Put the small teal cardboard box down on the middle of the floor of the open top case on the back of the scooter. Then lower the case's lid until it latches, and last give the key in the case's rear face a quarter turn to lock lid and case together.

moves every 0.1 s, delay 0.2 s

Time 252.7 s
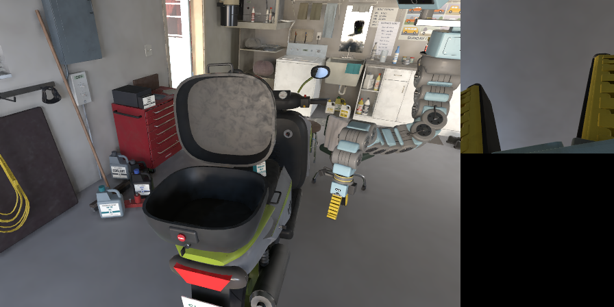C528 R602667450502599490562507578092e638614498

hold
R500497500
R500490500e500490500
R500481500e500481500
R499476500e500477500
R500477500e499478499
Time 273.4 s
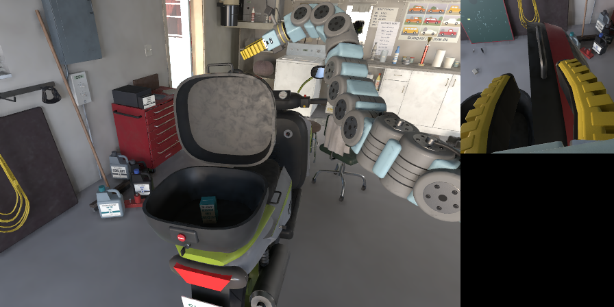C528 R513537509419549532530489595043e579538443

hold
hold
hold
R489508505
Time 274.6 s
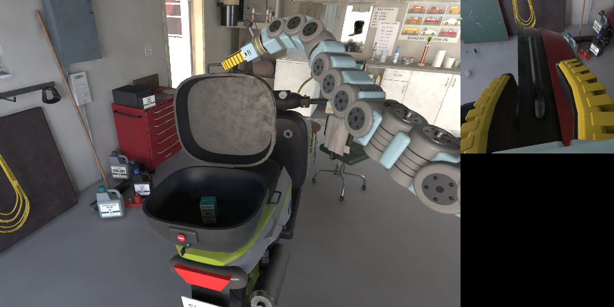C528 R496548517420550533531487594043e571536446

hold
hold
R500500500500500500460
R500500500500500500460
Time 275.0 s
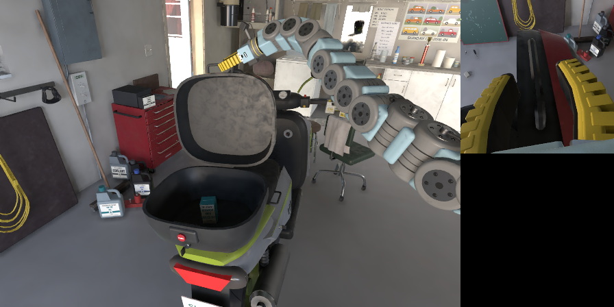C528 R494549518420549534532487594043e570534447

R500500500500500500460
R500500500
hold
hold
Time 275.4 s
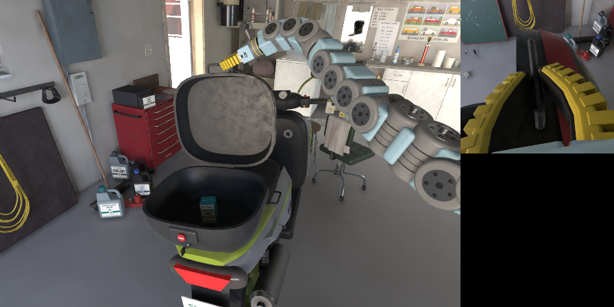C528 R494549517420549534531487594006e571534447

R498500498501500500500
R496499491503500499500e490520494
R493499484504499498500e485519489
R492499483504499498500e486517488
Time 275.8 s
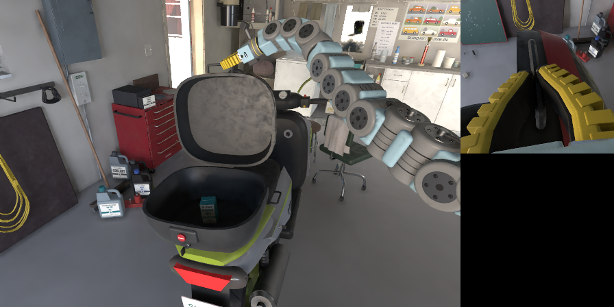C528 R494549517420549535532485594002e570537447

R492500482504499499500e487515488
R489500473506499498500
R485501464509498497500
R483503459510497496500
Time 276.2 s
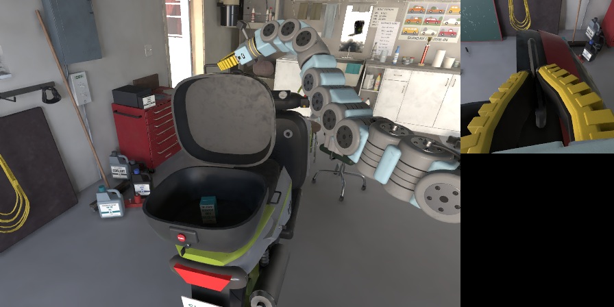C528 R491548509421548538531477592002e564545441

R483505458510497496500e484521469
R482507457511497495500
R480511448513498494500
R479514447514497494500
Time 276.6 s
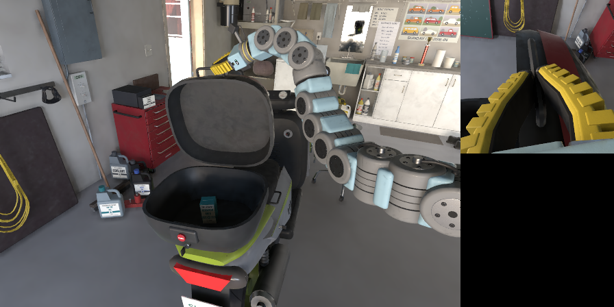C528 R486548493423546544528462588002e559558432

R481517452513497494500
R481520451512497495500
R482524452513497495500
R483526455513497494500
